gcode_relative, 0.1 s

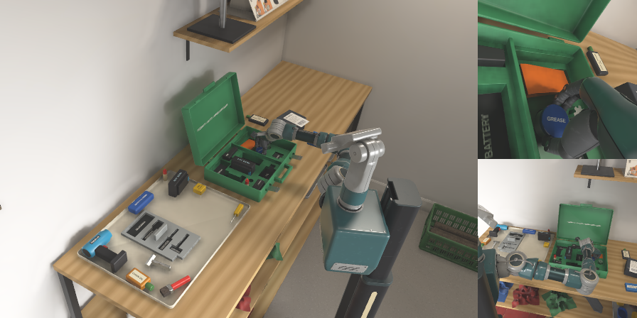R 302 -692 36, 0 0 -100, 39 -92 0, 41, tips 15 18 124, 24 74 126, 6 73 126, -10 43 56, -22 42 51. Base. Camera 384 950 1284, 1 -78 -62, -100 -7 7

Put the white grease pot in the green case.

G91 G1 X-0.1 Y-0.7 Z-0.8 A0.0 B0.0 C0.0 S26.5
M100 (thumb) -1.0 -11.0 2.0
M100 (index) 1.0 6.0 1.0
M100 (middle) 0.0 6.0 2.0
